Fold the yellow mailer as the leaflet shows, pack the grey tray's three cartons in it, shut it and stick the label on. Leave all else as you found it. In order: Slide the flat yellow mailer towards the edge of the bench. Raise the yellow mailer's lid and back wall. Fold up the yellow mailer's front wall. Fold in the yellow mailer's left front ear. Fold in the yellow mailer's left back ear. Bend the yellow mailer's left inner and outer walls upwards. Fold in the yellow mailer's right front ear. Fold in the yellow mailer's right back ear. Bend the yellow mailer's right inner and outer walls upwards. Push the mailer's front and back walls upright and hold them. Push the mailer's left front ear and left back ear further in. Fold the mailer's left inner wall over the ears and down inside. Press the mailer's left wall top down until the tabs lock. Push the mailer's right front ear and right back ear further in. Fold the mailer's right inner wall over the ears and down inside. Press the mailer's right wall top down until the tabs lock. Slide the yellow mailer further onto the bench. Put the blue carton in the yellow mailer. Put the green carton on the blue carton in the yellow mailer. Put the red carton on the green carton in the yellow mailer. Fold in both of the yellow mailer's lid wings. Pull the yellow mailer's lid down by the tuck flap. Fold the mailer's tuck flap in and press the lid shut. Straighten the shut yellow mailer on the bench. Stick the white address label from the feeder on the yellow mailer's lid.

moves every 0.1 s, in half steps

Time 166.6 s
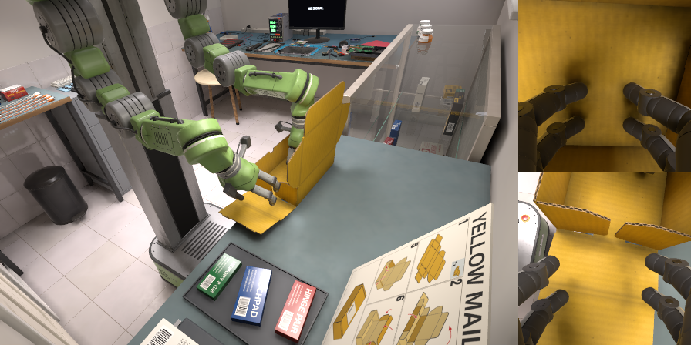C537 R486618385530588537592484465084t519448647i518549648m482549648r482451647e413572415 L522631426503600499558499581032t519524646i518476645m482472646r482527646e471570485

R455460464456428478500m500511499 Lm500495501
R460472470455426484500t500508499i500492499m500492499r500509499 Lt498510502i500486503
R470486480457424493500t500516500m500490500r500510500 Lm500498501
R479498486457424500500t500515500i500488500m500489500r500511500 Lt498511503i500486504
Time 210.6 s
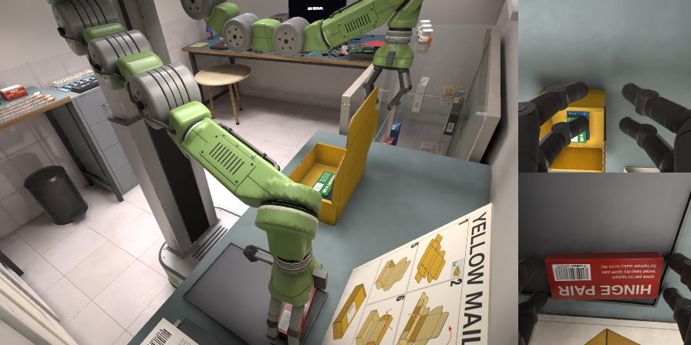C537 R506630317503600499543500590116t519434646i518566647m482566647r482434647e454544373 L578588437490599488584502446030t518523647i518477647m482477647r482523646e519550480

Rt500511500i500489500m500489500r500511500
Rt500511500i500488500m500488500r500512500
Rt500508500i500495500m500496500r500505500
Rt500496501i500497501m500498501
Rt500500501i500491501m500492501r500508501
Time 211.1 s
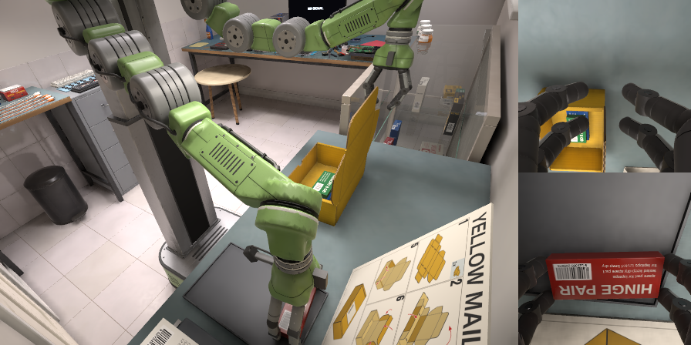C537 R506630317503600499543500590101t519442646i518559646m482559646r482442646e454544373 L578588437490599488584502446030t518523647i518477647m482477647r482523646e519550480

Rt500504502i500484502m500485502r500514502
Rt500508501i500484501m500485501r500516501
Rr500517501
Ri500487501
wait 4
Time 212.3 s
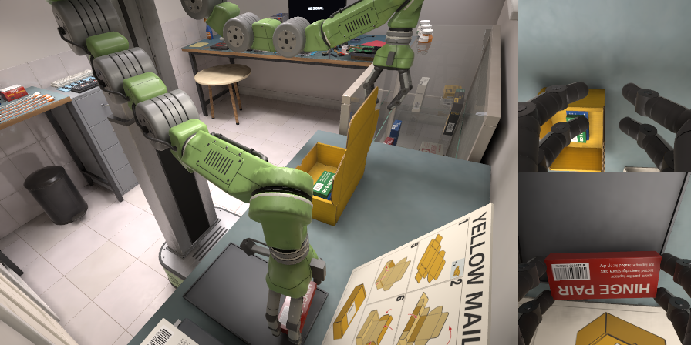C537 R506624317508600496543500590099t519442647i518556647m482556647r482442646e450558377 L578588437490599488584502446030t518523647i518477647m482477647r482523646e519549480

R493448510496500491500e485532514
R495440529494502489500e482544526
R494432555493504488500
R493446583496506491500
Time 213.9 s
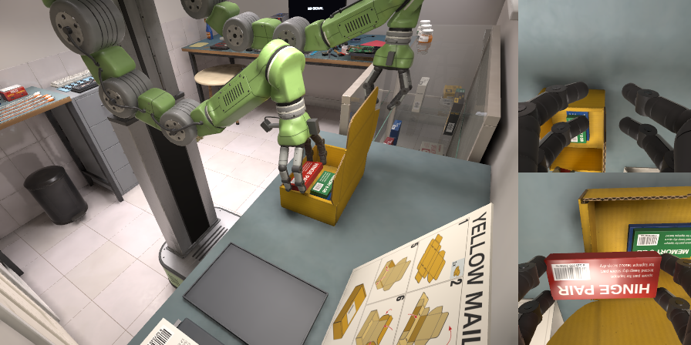C537 R520604387518598488554500584099t519442647i518556647m482556647r482442646e443580417 L578588437490599488584502446030t518523647i518477647m482477647r482523646e519549480

R563502585
R561518579504500505500
R557534567506500508500
R534530542505500506500
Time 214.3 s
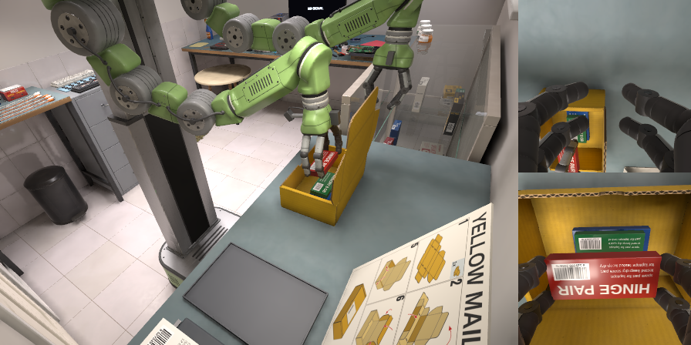C537 R533609403513599491554501584099t519442647i518556647m482556647r482442646e453577422 L578588437490599488584502446030t518523647i518477647m482477647r482523646e519549480

R511512514
R497500500
hold
hold
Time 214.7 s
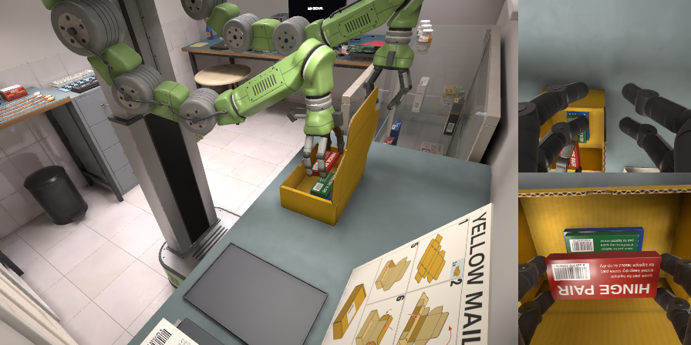C537 R534610404513599491554500584099t519442647i518556647m482556647r482442646e454576423 L578588437490599488584502446030t518523647i518477647m482477647r482523646e519549480

hold
hold
R495498496
hold
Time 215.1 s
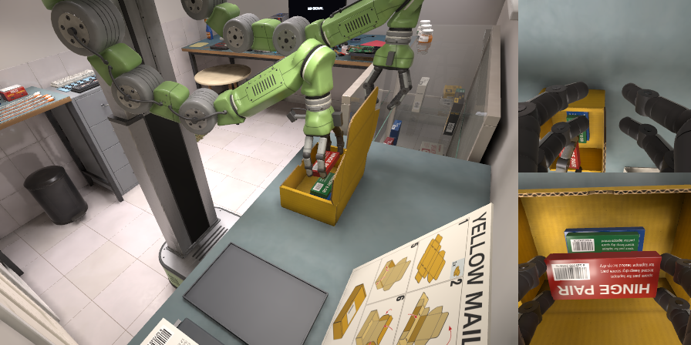C537 R533610403513599491554500584099t519442647i518556647m482556647r482442646e454576423 L578588437490599488584502446030t518523647i518477647m482477647r482523646e519549480

hold
hold
R503520498507498510500
R506542495513498517500
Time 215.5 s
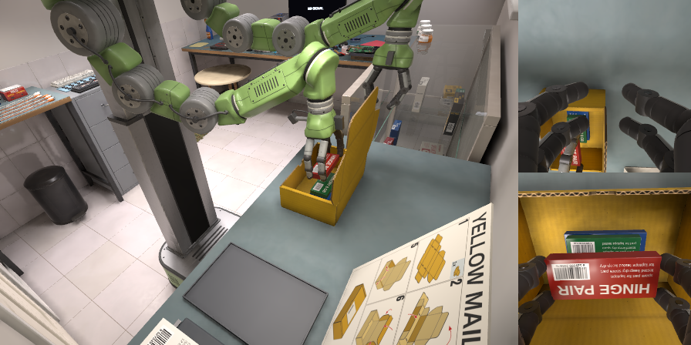C537 R534613403509599494553500585099t519442647i518556647m482556647r482442646e455575422 L578588437490599488584502446030t518523647i518477647m482477647r482523646e519549480

R505544494511500514500
R502538496505500506500
R497534500
R496530501500500500500
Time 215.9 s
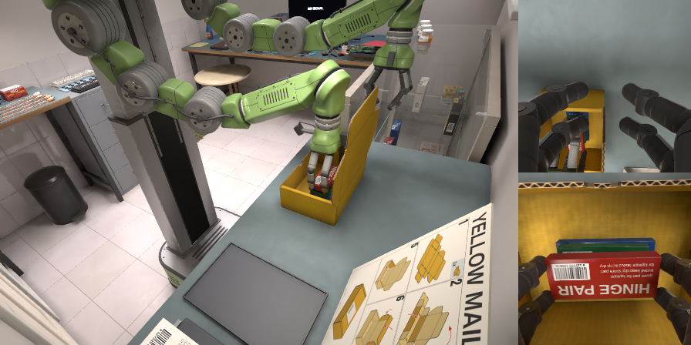C537 R535622402503600498553500584099t519442647i518556647m482556647r482442646e458574420 L579588437490599488584502446030t518523647i518477647m482477647r482523646e519549480

R494518502
Rt500504501i500490501m500491501r500513502
R497498500500500500500t500501500i500497500m500497500r500504500
Rt500499500i500501500m500501500r500499500
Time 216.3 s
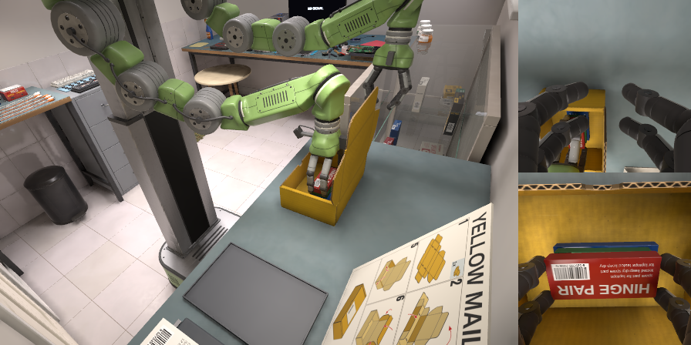C537 R534624402503600498553500584100t519441647i518557647m482557647r482441646e458575420 L578588437490599488584502446030t518523647i518477647m482477647r482523646e519549480

Rt500499500i500501500m500501500r500499500
Rt500498500i500502500m500502500r500499500
Rt500498500i500502500m500502500r500498500
Rt500495500i500506500m500506500r500495500
Rt500495500i500508500m500507500r500493500
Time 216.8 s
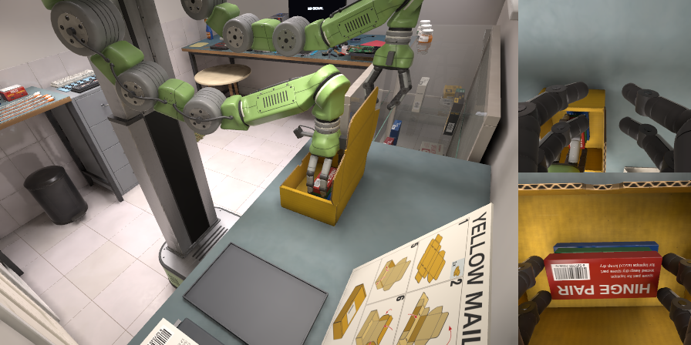C537 R534623402503600498554500584110t519436647i518562647m482562647r482437646e458575420 L578588437490599488584502446030t518523647i518477647m482477647r482523646e519549480

Rm500506500r500495501
hold
hold
Rm500501500r500501500
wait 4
R497494500
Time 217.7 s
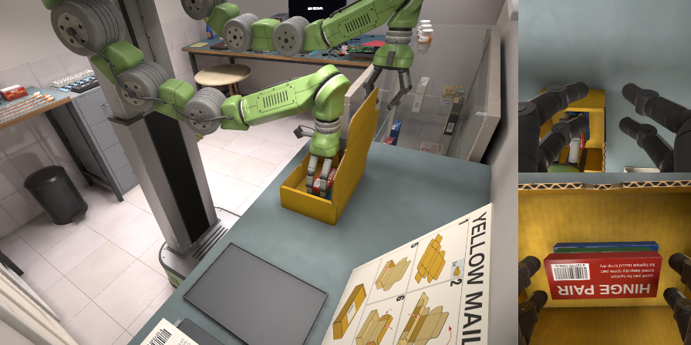C537 R534624402503600498554500584117t519433647i518567647m482567647r482434647e458575420 L578588437490599488584502446030t518523647i518477647m482477647r482523646e519549480

R497470500499500498500
R493442500496500495500t500502500i500497500m500498500r500502500
R478426497493494488500t500508500i500492500m500492500r500508500
R461422485491486482500t500511500i500488500m500489500r500511500
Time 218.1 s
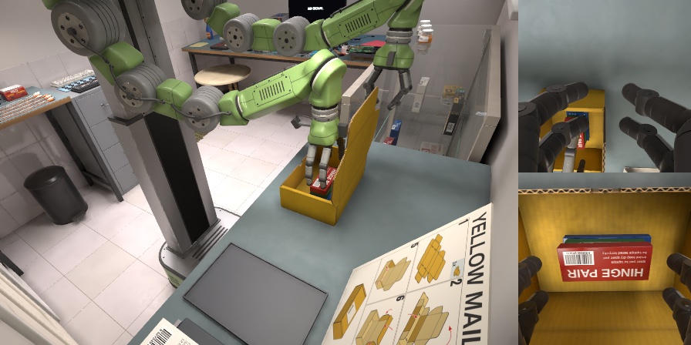C537 R533614402508600496552500585111t519436647i518563647m482564647r482436647e456574421 L579588437490599488584502446030t518523647i518477647m482477647r482523646e519549480

R448432459493478485500t500509500i500489500m500489500r500511500
R444446437500470493500t500506500i500489500m500489500r500511500
R446454426502464499500t500504500i500488500m500489500r500511500
R448456422503464500500t500505500i500488500m500489500r500511500
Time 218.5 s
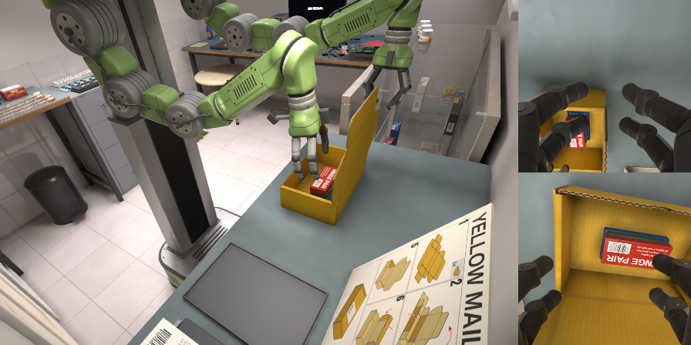C537 R523601391516599496534498594088t519446647i518550647m482551647r482450647e448575416 L578588437490599488584502446030t518523647i518477647m482477647r482523646e519549480

R454456420503464500500t500506499i500488500m500489500r500511500
R462458421502460499500t500508500i500488500m500489500r500512500
R478466431500452500500t500509500i500488500m500488500r500512500
R491478442498444501500t500509500i500488500m500488500r500512500
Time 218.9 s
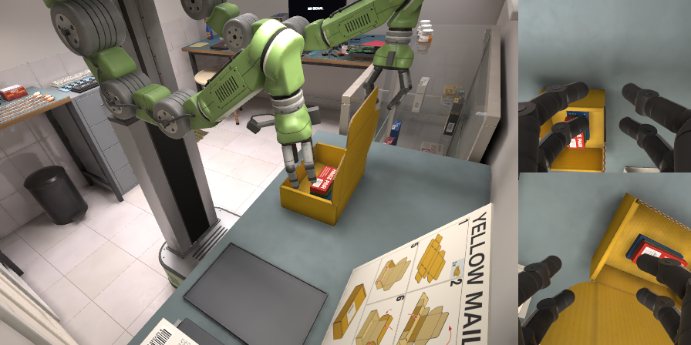C537 R515593374517598503503496600065t519455647i518536647m482538647r482463647e446568406 L578588437490599488584502446030t518523647i518477647m482477647r482523646e519549480

R504486446498440501500t500508500i500488500m500488500r500512500
R511488446497440500500t500510500i500495500m500489500r500507500
R513490445499440498500t500512500i500495500m500494500r500506500
R513490445499438498500t500512500i500497500m500496500r500504500
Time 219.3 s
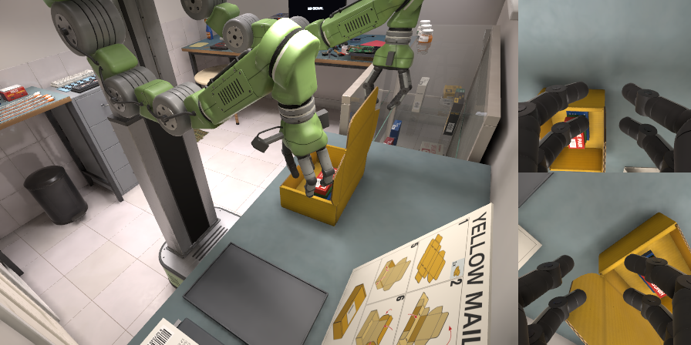C537 R518591363514599510460497591043t519467647i518526647m482525647r482474647e451562397 L578588437490599488584502446030t518523647i518477647m482477647r482523646e519549480

R513488445497438500500t500502499i500496499m500496499r500504499
R513488445496440498500t500504498i500490497m500491497r500510497
R513488445496440498500t500504500i500499500m500499500r500501500
R512488450497442500500t500505499i500497499m500497499r500504499
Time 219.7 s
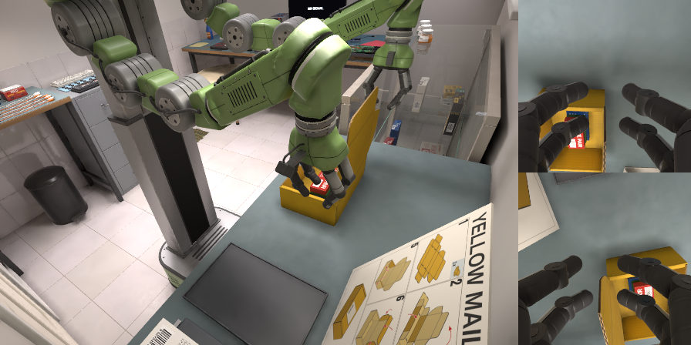C537 R521589350508599514424497564029t519474646i518519645m482519645r482481645e458554387 L578588437490599488584502446030t518523647i518477647m482477647r482523646e519549480

R507490470499464498500t500507499i500494499m500494499r500506499
Rt500501501i500503501m500503501r500497501
R495498504497498500500t500500501
hold
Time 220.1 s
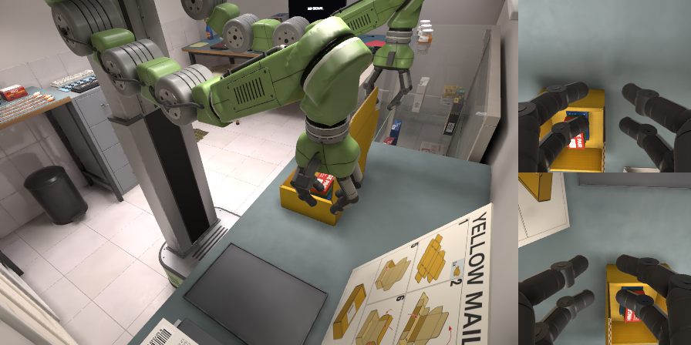C537 R522588346506599515414498551027t519477647i518520646m482520646r482480646e461549383 L578588437490599488584502446030t518523647i518477647m482477647r482523646e519549480

hold
Rm500501500
hold
R496498505
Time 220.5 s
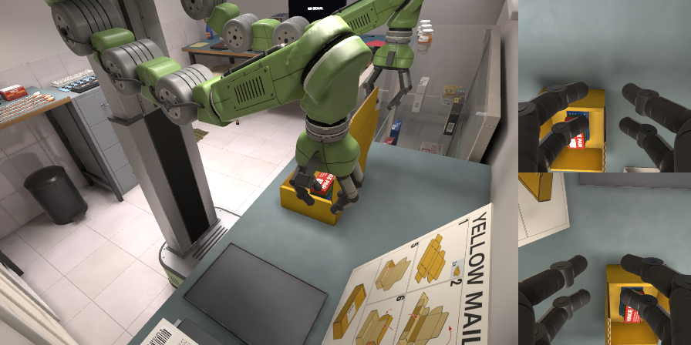C537 R522588346506599514414498551030t519477647i518523647m482523647r482477647e461549383 L578588437490599488584502446030t518523647i518477647m482477647r482523646e519549480

R496498508
hold
hold
hold
